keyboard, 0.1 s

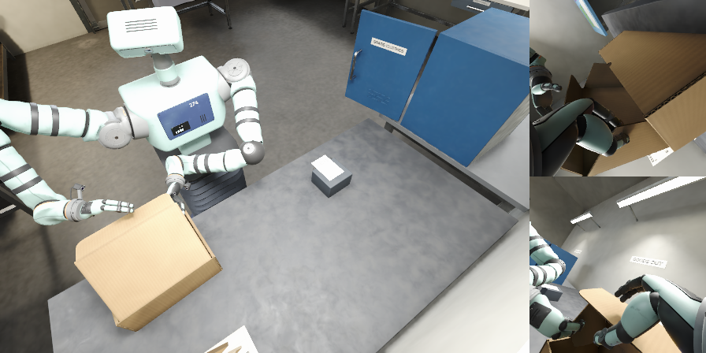R -464 655 402, 73 66 20, 68 -67 -29, 60, tips 13 3 105, 18 76 106, 3 76 105. L -337 753 429, 65 14 -74, 74 11 67, 0, tips 14 -34 103, 18 -43 105, 4 -45 104. Base. Camera 925, -6 79 61, 100 7 0

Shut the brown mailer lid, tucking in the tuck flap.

R> d1 f1
